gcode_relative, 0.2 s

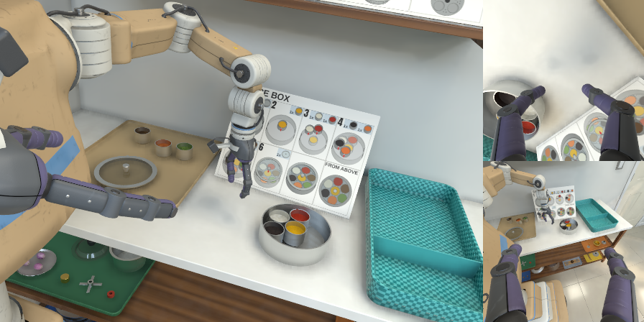R 278 -27 457, 18 86 -47, 96 -25 -8, 126, tips 0 -74 146, 0 74 147. L 260 547 91, 2 1 -100, -68 74 -1, 57, tips 0 37 146, 0 -37 146. Base. Camera 473 -286 659, -21 84 -50, 94 31 12

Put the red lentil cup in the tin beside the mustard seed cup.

T1 G91 G1 X0.3 Y-0.3 Z-0.1
T2 G91 G1 X-42.2 Y24.5 Z0.5 A-0.1 B-0.3 C3.9 S57.7
